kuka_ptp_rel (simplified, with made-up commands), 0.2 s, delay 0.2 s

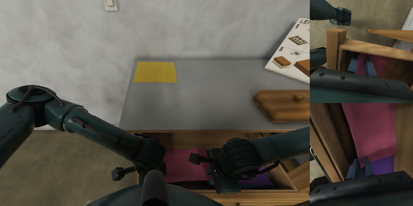R joints 90 53 -126 141 -126 69 6, 275 -190 790, 11 0 -99, 99 0 11, 18. L joints 78 15 -108 124 62 -82 24, 275 14 789, 11 1 -99, 99 0 11, 19. Torso joints 352. Base. Head 0 43. Camera 112 0 1286, 73 0 -68, 0 -100 0

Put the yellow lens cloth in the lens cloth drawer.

R: PTP_REL {A1 1.54, A2 0.52, A3 0.98, A4 0.64, A5 3.23, A6 0.60, A7 -1.19}
L: PTP_REL {A1 0.83, A2 0.09, A3 1.28, A4 0.72, A5 1.86, A6 -0.77, A7 -0.05}
